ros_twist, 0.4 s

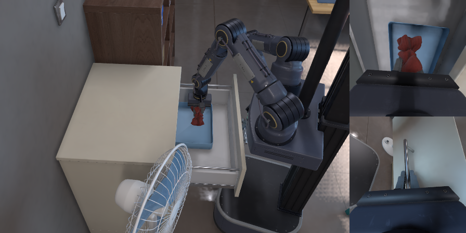R 182 -80 84, 41 79 -46, 59 16 79, 12. L 415 -7 177, 0 1 -100, 96 27 0, 23. Base. Camera 171 1078 1323, 22 -65 -73, -95 -33 0

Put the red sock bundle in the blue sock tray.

right_twist: {linear: {x: 0.000, y: 0.000, z: 0.000}, angular: {x: 0.00, y: 0.00, z: 0.00}}
right_gripper: {position: 0.000}
left_twist: {linear: {x: 0.021, y: -0.044, z: -0.218}, angular: {x: 0.00, y: 0.00, z: 0.00}}
left_gripper: {position: 0.019}
cmd_vel: {linear: {x: 0.000, y: 0.000}, angular: {z: 0.000}}
